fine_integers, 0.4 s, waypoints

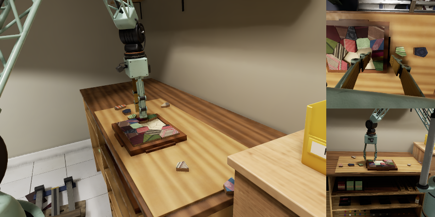R 525 547 880, 0 0 -100, 10 99 0, 79. Base. Camera 234 -412 1230, 37 87 -33, 91 -41 -7
52543,54670,87977,1575,31349,17,7864,0,0,0

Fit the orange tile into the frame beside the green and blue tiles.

51599,63089,88056,9072,30057,-52,7866,-1,-2,0
